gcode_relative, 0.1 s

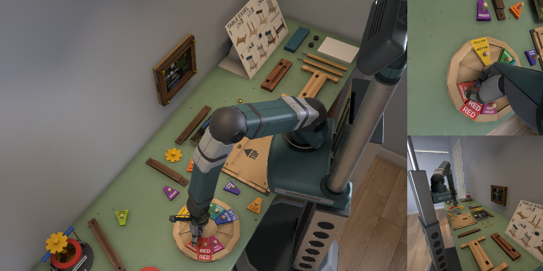R 349 333 32, -11 59 -80, 13 -79 -60, 0, tips 24 39 123, 18 60 108, 6 44 74. Base. Camera 127 846 1424, 19 -57 -80, -96 -27 -3

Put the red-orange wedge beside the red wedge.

G91 G1 X0.0 Y0.0 Z0.0 A0.0 B0.0 C0.0 S1.4
M100 (thumb) 1.0 0.0 0.0
